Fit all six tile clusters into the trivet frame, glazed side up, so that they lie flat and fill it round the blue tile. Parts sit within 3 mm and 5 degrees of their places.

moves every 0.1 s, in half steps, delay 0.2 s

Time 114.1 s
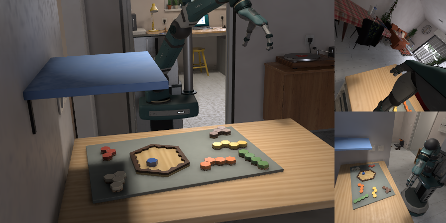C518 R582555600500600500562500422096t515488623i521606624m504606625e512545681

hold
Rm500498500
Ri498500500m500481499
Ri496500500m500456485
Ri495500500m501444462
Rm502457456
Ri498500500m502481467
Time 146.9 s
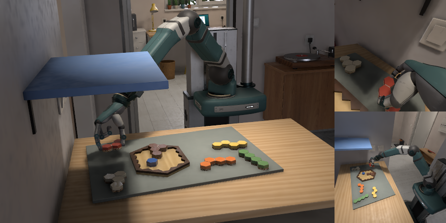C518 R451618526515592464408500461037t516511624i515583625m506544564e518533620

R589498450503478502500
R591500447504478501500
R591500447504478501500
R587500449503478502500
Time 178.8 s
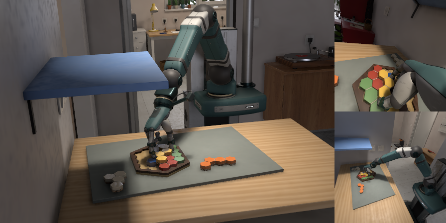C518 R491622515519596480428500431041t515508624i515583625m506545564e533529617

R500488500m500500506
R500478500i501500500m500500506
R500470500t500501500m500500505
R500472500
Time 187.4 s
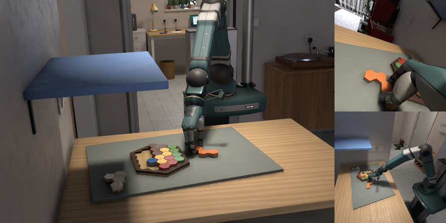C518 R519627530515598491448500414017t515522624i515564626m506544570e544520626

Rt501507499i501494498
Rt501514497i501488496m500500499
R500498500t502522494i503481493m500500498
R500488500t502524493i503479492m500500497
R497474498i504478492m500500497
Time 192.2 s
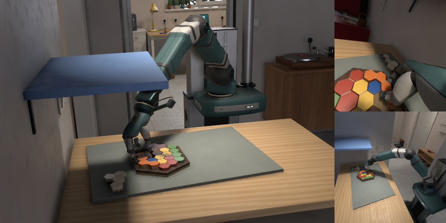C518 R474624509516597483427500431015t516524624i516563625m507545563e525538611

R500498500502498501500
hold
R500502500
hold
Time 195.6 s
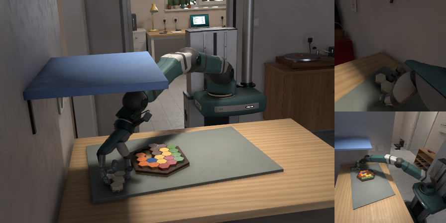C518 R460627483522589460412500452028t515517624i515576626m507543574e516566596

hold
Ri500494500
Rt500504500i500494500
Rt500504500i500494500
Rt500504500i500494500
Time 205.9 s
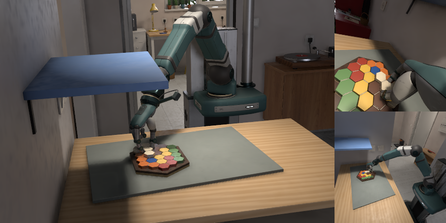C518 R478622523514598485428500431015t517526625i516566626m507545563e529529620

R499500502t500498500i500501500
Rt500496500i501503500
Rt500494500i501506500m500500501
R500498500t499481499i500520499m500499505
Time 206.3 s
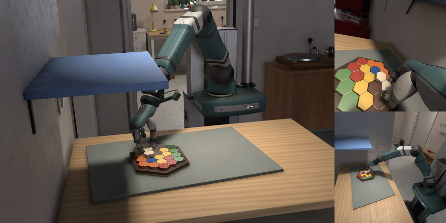C518 R478622523514598485428500431017t517524625i516568626m507545563e529528620

R500490500t499469498i500526499m500499506
R502476501499500502500t499476499i499520500m499500506
R505454506497498505500t499490500m499500506
R510436514494496508500t499501500i499502500m500500505
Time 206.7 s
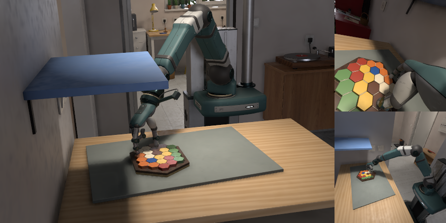C518 R478620523514598485428500431050t516502624i516589625m507544567e529528620

R518432530490492515500m500499504
R526440543485488521500
R529448550483488524500t500501500
R530456551484488526500
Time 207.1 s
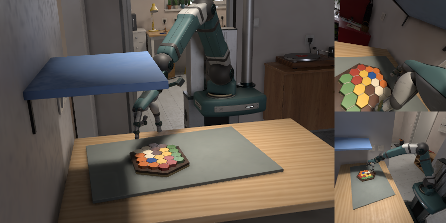C518 R480608527507598479431490428055t515499624i515594625m506544573e533522627

R528462547485488524500
R527466541487490522500
R521476532490492517500
R512486521494496513500
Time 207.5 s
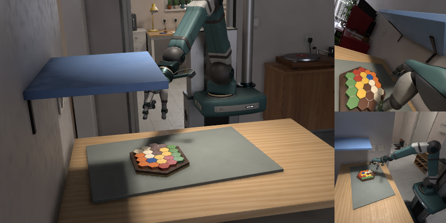C518 R486598537491594468442469425055t515499624i515594625m506543574e542514642

R506494509497498505500
hold
hold
hold
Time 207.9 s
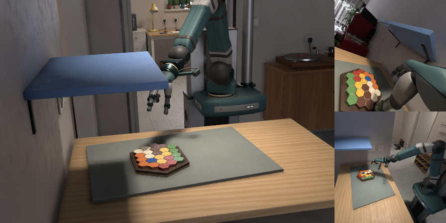C518 R488596541485592463447461425055t515499624i515594625m506543574e546512648

hold
hold
hold
hold
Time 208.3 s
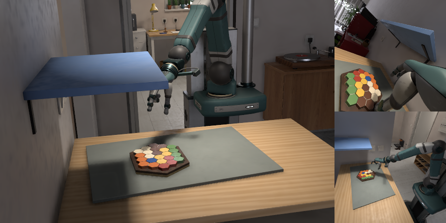C518 R488596541486592463447461425055t515499624i515594625m506543574e546512648

hold
hold
hold
hold
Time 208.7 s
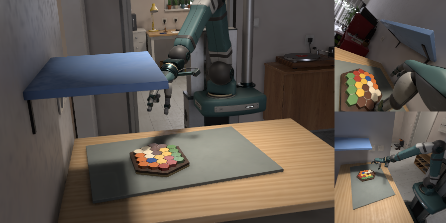C518 R488596541486592463447461425055t515499624i515594625m506543574e546512648

done
